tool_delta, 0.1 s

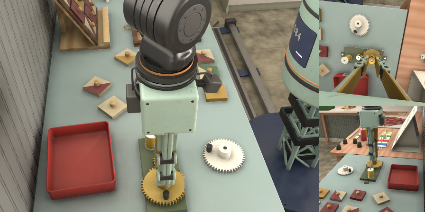R 13 596 433, 0 100 0, 8 0 -100, 25. Camera 673, 0 70 71, 100 -1 0

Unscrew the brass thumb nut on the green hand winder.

R500500500500499463495
